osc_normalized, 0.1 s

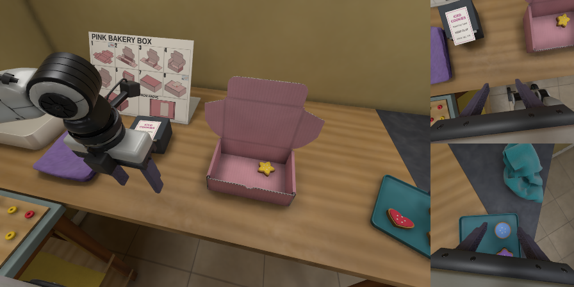R 518 -513 911, 21 -16 -97, -61 -79 0, 85. L 348 238 991, 13 0 -99, 0 -100 0, 75. Base. Head 13 46. Camera 148 19 1374, 67 16 -72, 23 -97 0

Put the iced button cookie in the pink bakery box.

[-0.010, 0.001, -0.041, 0.000, 0.000, 0.000, -0.45, 0.000, 0.000, 0.000, 0.000, 0.000, 0.000, -0.17, 0.000, 0.000, 0.000, 0.000, 0.000]
